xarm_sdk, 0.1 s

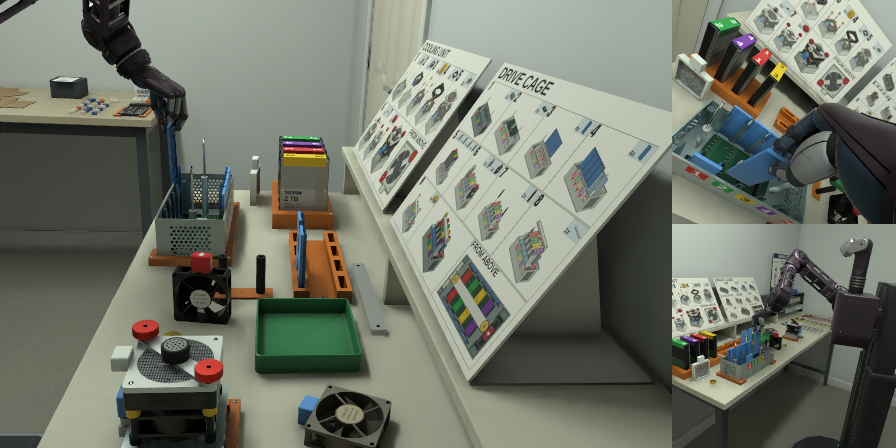R 452 52 210, 3 -1 -100, 91 -42 4, 0, tips 12 31 105, 21 43 105, 5 44 106, -8 35 48, -18 34 44. Base. Camera 244 -1042 458, 43 82 -37, 89 -44 6
arm.set_servo_cartesian([451.6, 52.2, 210.3, 178.0, 0.0, 65.0])
arm.set_gripper_position(2)
arm.move_thumb(12.5, 30.8, 104.5)
arm.move_index(20.9, 42.7, 105.5)
arm.move_middle(4.9, 44.3, 105.9)
arm.move_ring(-8.2, 35.4, 48.4)
arm.move_little(-18.0, 34.2, 43.9)
base.move(0.0, 0.0, 0.0)

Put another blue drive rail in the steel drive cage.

arm.set_servo_cartesian([451.4, 52.5, 199.4, 178.1, -0.1, 65.1])
arm.set_gripper_position(0)
arm.move_thumb(13.5, 39.4, 101.4)
arm.move_index(19.3, 39.0, 104.0)
arm.move_middle(4.6, 39.4, 103.6)
arm.move_ring(-8.3, 34.7, 49.1)
arm.move_little(-17.6, 33.7, 44.7)
base.move(0.0, 0.1, 0.0)
